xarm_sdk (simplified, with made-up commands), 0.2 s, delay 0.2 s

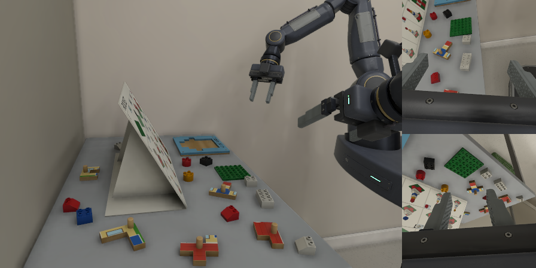R 429 -232 228, 29 44 -85, -85 53 -1, 47. L 409 203 238, 21 -82 -53, -97 -10 -24, 110. Base. Camera 697 706 367, -7 -96 -28, -100 6 4
right.set_servo_cartesian([429.3, -232.2, 228.3, -179.3, 31.8, -121.8])
right.set_gripper_position(360)
left.set_servo_cartesian([408.8, 203.1, 238.2, -155.9, -54.4, -104.4])
left.set_gripper_position(850)
base.move(0.0, 0.0, 0.0)

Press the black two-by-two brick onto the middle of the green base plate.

right.set_servo_cartesian([459.8, -222.1, 198.2, -173.6, 22.5, -106.2])
left.set_servo_cartesian([408.7, 203.1, 238.2, -155.8, -54.4, -104.5])
